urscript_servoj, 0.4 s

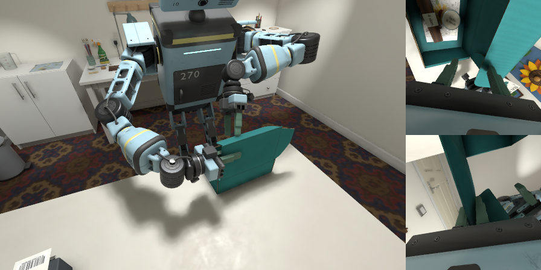R joints 86 31 -74 63 -23 63 -97, 583 -61 975, -7 99 -10, -100 -7 0, 11. L joints 118 18 -99 112 -126 71 11, 506 -32 998, 57 -25 -78, 81 5 58, 61. Torso joints 442. Base. Camera 954 -303 1391, -74 27 -62, 36 93 -2
servoj([1.5019, 0.5408, -1.2938, 1.1081, -0.3972, 1.0925, -1.6885]) # right
rq_move(230) # right
servoj([2.0561, 0.3123, -1.7199, 1.9547, -2.2009, 1.2394, 0.1955]) # left
rq_move(115) # left
set_torso([0.442])
set_base([0.000, 0.000, 0.0000])

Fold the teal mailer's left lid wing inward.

servoj([1.4987, 0.5421, -1.2975, 1.1055, -0.3984, 1.0868, -1.6828]) # right
rq_move(254) # right
servoj([2.1183, 0.5391, -1.5410, 1.9902, -1.7703, 1.1828, -0.0704]) # left
rq_move(116) # left
set_base([0.000, 0.000, 0.0002])
